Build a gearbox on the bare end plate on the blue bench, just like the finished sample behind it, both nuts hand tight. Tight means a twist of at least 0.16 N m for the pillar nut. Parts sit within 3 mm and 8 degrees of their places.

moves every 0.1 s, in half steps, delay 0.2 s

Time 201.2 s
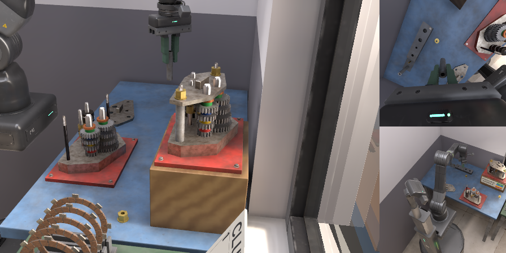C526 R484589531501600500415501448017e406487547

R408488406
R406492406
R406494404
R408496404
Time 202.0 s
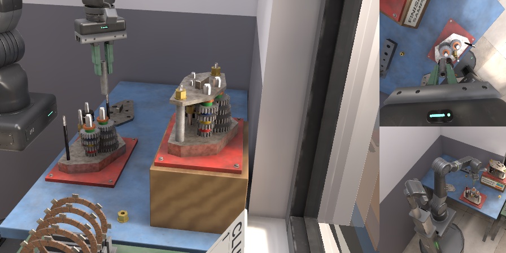C526 R445585491501600501415501448017e381479538

R428514426
R453518449
R476518474
R491512491
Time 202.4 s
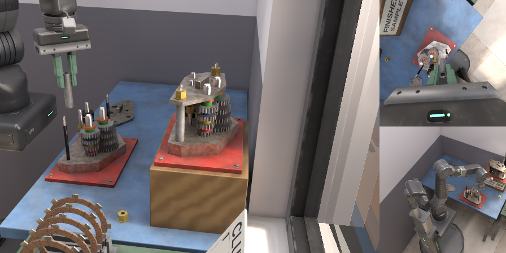C526 R428587474501600501414501448017e378479534

hold
hold
hold
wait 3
R500500504
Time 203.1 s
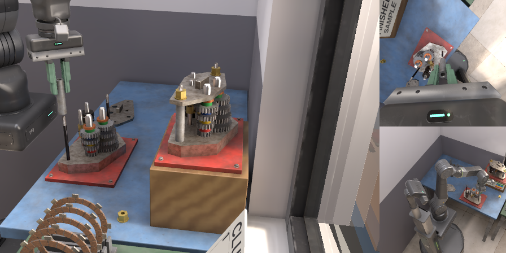C526 R426590472500600500415500448017e379479532

hold
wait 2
R502506502
R502512502
R500516502
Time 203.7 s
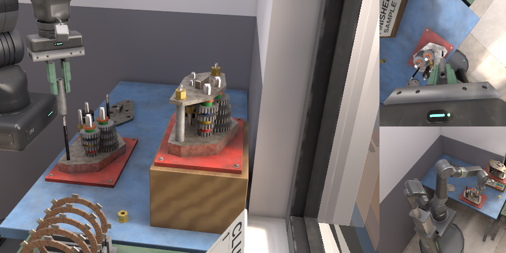C526 R426590472500600500415500448017e379479532

R500516502
hold
R500502502
hold
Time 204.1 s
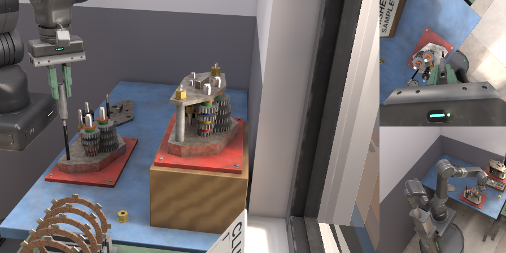C526 R427593472500600500415500448017e380480531

hold
R498510502
R498526502
R500550500
R500570500
